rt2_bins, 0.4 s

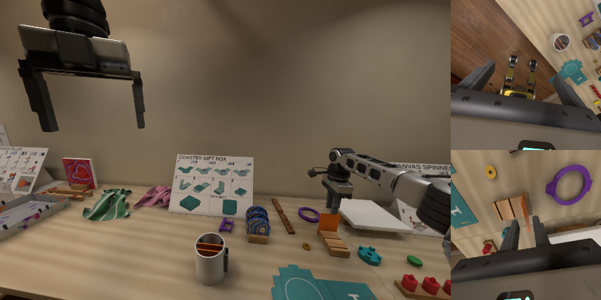R 411 -632 132, 0 0 -100, 83 -55 0, 26. L 445 41 474, 0 0 -100, 0 -100 0, 110. Base. Camera 124 -40 490, 88 -42 -24, -43 -90 0

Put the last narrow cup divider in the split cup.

0 128 128 109 128 128 128 196 128 128 128 128 128 128 0 128 128 128
